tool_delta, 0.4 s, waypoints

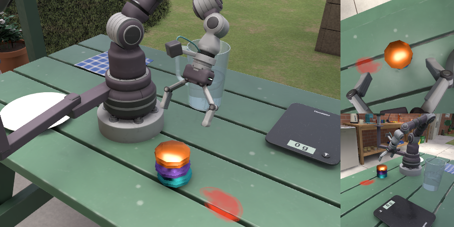R 27 383 587, -33 85 -41, -78 0 63, 92. Camera 520, 0 54 84, 100 0 0

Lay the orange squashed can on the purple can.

done
